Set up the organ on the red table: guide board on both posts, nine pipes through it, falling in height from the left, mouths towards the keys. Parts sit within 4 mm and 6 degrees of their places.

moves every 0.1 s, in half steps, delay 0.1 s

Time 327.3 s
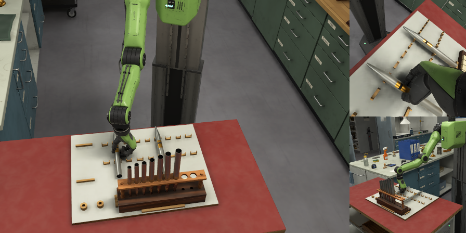C543 R461806521449585490584552516017t515530624i524562625m506562626r490540564e473734587

Ri498489496r500500497
Rt502525491r500500497
hold
Rr500498502
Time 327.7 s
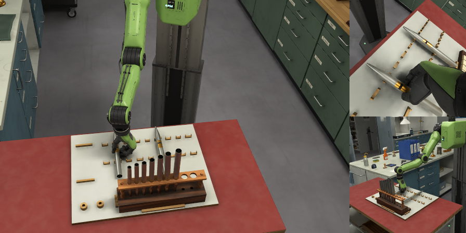C543 R461806521449585490584552516017t515530624i524562625m507562626r490540560e473734587

Rr500498502
Rr500498502
Rr500498502
Rr500498502
Rr500498502
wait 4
R502494500
R502484500
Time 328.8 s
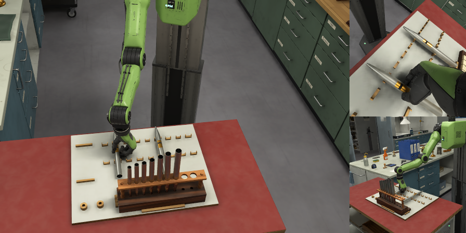C543 R461806521449585490584552516017t515530624i524562625m507562626r490536564e473734587

R502470500
R502460501
R502454501498502499500
R500454500496502499500
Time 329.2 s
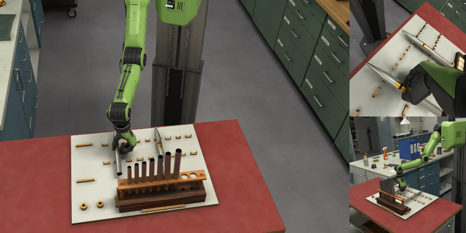C543 R461800521449585490584552516017t515530624i524562625m507562626r490536564e473736588

R491462496488506501500
R484472494478510504500
R479478499470512506500
R478474502468512504500
